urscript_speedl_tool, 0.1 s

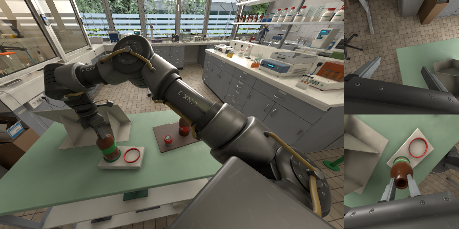R -332 406 362, 0 100 0, 83 0 -56, 30. L -735 268 108, -38 92 9, 24 0 97, 110. Head -39 38. Camera 616, 0 62 78, 100 0 0

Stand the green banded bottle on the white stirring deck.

speedl(in_tool([-0.004, -0.005, 0.032, 0.00, 0.00, 0.00]), a=5) # right
rq_move(213) # right
speedl(in_tool([0.000, 0.000, 0.000, 0.00, 0.00, 0.00]), a=5) # left
rq_move(0) # left
set_head([0.00, 0.00])
